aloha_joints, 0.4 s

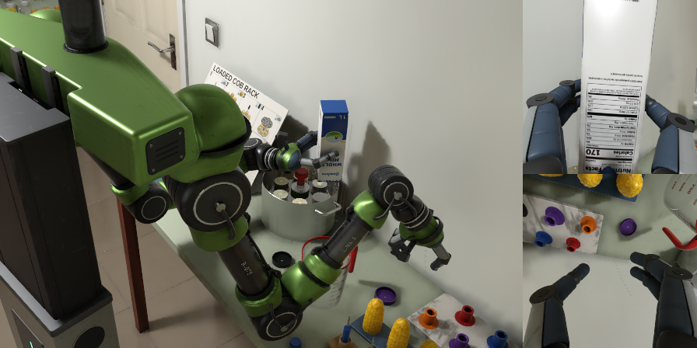R joints 22 15 126 -25 -101 -128, 524 -421 1065, 34 6 -94, -17 98 0, 58, tips 0 -38 146, 12 36 147, -12 37 146. L joints -9 19 79 103 -77 -13, 672 -52 1130, 65 -66 38, -69 -72 -7, 62, tips 0 43 145, 12 -36 146, -12 -36 146. Torso joints 645. Base. Camera -380 -765 1902, 61 55 -57, 69 -72 3
[-0.149, 0.324, 1.381, 1.799, -1.344, -0.229, 0.49, 0.000, 0.043, 0.145, 0.012, -0.036, 0.146, -0.012, -0.036, 0.146, 0.384, 0.264, 2.194, -0.428, -1.770, -2.237, 0.46, 0.000, -0.038, 0.146, 0.012, 0.036, 0.147, -0.012, 0.037, 0.146, 0.645, 0.000, 0.000, 0.000]

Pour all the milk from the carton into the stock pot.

[-0.149, 0.324, 1.382, 1.798, -1.344, -0.229, 0.37, 0.000, 0.027, 0.143, 0.012, -0.026, 0.145, -0.012, -0.025, 0.145, 0.383, 0.264, 2.194, -0.428, -1.770, -2.237, 0.46, 0.000, -0.038, 0.146, 0.012, 0.037, 0.147, -0.012, 0.038, 0.147, 0.645, 0.000, 0.000, 0.000]
